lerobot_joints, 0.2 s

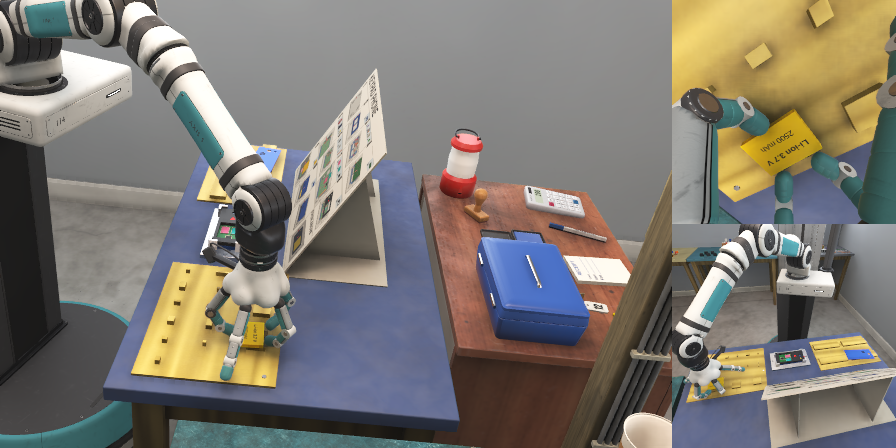R joints 24 64 60 0 56 -46, 692 -279 12, 0 1 -100, 93 37 0, 52, tips 0 -34 135, 112 -36 129, 20 28 135, -20 27 135, -112 -37 130. Torso joints 675. Base. Camera 1024 -1135 786, -21 84 -51, 94 31 12
{"j1.pos": 23.9, "j2.pos": 63.6, "j3.pos": 60.5, "j4.pos": 0.3, "j5.pos": 56.0, "j6.pos": -45.5, "grip.pos": 33, "thumb_x.pos": 0.0, "thumb_y.pos": -34.2, "thumb_z.pos": 134.9, "index_x.pos": 112.4, "index_y.pos": -36.3, "index_z.pos": 129.3, "middle_x.pos": 19.7, "middle_y.pos": 27.9, "middle_z.pos": 135.0, "ring_x.pos": -20.1, "ring_y.pos": 27.4, "ring_z.pos": 134.5, "little_x.pos": -112.1, "little_y.pos": -36.7, "little_z.pos": 129.8, "t1.pos": 675.0, "forward.pos": 0.0, "left.pos": 0.0, "turn_left.pos": 0.0}

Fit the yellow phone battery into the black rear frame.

{"j1.pos": 23.9, "j2.pos": 63.6, "j3.pos": 60.5, "j4.pos": 0.3, "j5.pos": 56.0, "j6.pos": -45.5, "grip.pos": 28, "thumb_x.pos": 0.0, "thumb_y.pos": -28.7, "thumb_z.pos": 132.9, "index_x.pos": 111.7, "index_y.pos": -36.0, "index_z.pos": 130.1, "middle_x.pos": 17.2, "middle_y.pos": 24.4, "middle_z.pos": 133.0, "ring_x.pos": -17.6, "ring_y.pos": 23.9, "ring_z.pos": 132.5, "little_x.pos": -113.9, "little_y.pos": -37.3, "little_z.pos": 128.0, "t1.pos": 675.1, "forward.pos": 0.0, "left.pos": -0.1, "turn_left.pos": 0.0}
